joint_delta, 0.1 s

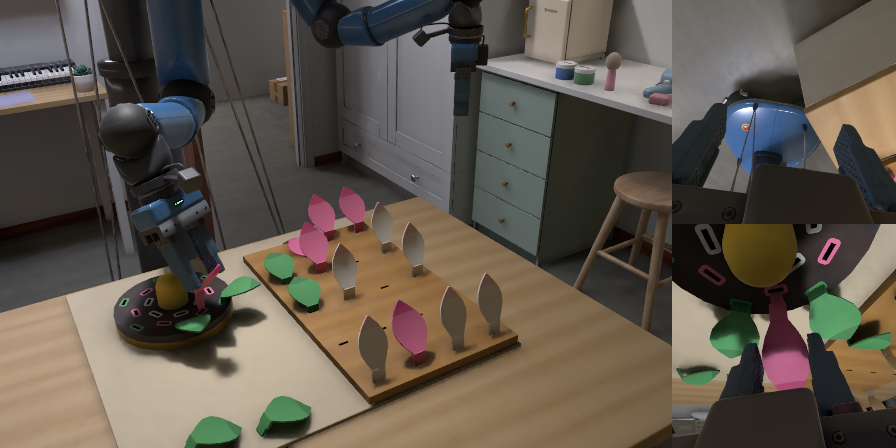R joints 81 -7 113 23 -92 123, 224 -554 99, 42 -15 -90, 34 94 0, 40. L joints -22 32 82 0 -113 21, 572 22 190, 0 0 -100, 0 -100 0, 94. Torso joints 747. Base. Camera 581 -1303 581, -18 87 -45, 98 19 -3

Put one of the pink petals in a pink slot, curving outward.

R499500497499502500497 L500500499500500500500 B500500500
